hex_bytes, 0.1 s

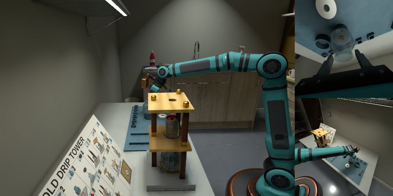R 2 417 1146, -48 87 12, -25 0 -97, 68. Camera 562, -1 33 94, 100 2 0

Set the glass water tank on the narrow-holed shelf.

800800800800800800929
